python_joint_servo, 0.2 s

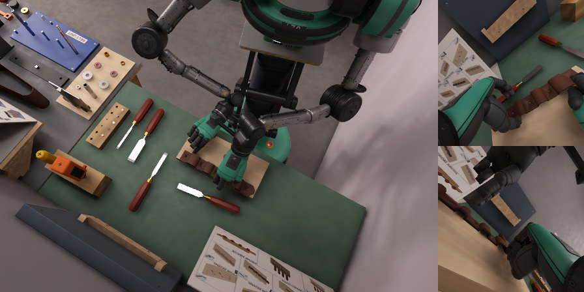R joints 46 44 -103 112 -37 -106 107, 418 -204 872, 59 -42 -68, 68 -19 71, 0, tips 21 44 81, 17 47 124, 6 44 74, -10 40 66, -22 38 60. L joints 35 4 -53 92 4 -80 41, 480 -83 903, 0 0 -100, -97 24 0, 50, tips 15 -14 124, 23 -79 125, 7 -79 125, -10 -40 66, -21 -39 59. Torso joints 336. Base. Camera 679 -84 1732, -33 -5 -94, -25 97 4
right.servo_j([0.801, 0.765, -1.795, 1.955, -0.650, -1.853, 1.862])
right.gripper.move(0.000)
right.move_thumb(0.021, 0.044, 0.081)
right.move_index(0.017, 0.047, 0.124)
right.move_middle(0.006, 0.044, 0.074)
right.move_ring(-0.010, 0.040, 0.066)
right.move_little(-0.022, 0.038, 0.060)
left.servo_j([0.610, 0.062, -0.920, 1.600, 0.073, -1.399, 0.720])
left.gripper.move(0.050)
left.move_thumb(0.015, -0.014, 0.124)
left.move_index(0.023, -0.079, 0.125)
left.move_middle(0.007, -0.079, 0.125)
left.move_ring(-0.010, -0.040, 0.066)
left.move_little(-0.021, -0.039, 0.059)
torso.move(0.336)
base.move(0.000, 0.000, 0.000)

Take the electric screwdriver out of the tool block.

right.servo_j([0.901, 0.752, -1.903, 1.966, -0.580, -1.889, 1.910])
right.move_middle(0.007, 0.044, 0.074)
left.servo_j([0.611, 0.061, -0.920, 1.601, 0.073, -1.400, 0.720])
left.move_thumb(0.015, -0.013, 0.124)
